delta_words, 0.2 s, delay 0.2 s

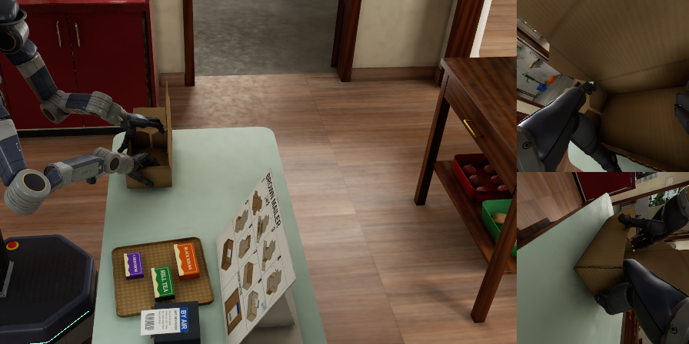R -304 1286 1629, 61 79 7, -9 -1 100, 4, tips 16 37 123, 20 56 124, 3 57 125, -12 57 121, -28 58 109. L -353 1251 1788, 7 100 6, -76 9 -64, 96, tips 16 37 105, 21 -129 107, 5 -130 108, -13 -131 104, -31 -125 83. Base. Camera 2054, 2 60 80, 100 -4 0

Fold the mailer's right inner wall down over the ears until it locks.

R down 13 away 1 tipaway 1 tipright 1 close 4t502528487i500487496m501493497r501497499l500498499 L down 5 away 1 tipnear 1 tipleft 1t501499500i500500500m499504504l500499500 B500500500
